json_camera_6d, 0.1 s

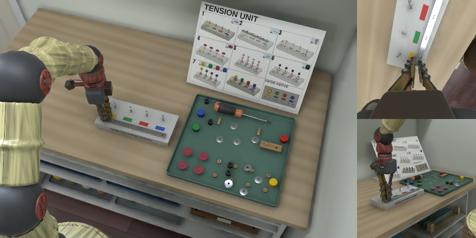R -252 -13 1349, 2 56 83, 2 83 -56, 8. Camera 1153, -3 -56 -83
{"arm": {"position": [-0.252, -0.013, 1.349], "rotation": [1.000, -0.028, -0.002, 0.022, 0.827, -0.562], "gripper": 0.008}}

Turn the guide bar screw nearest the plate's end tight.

{"arm": {"position": [-0.253, -0.011, 1.348], "rotation": [0.944, 0.262, -0.201, -0.330, 0.783, -0.527], "gripper": 0.015}}
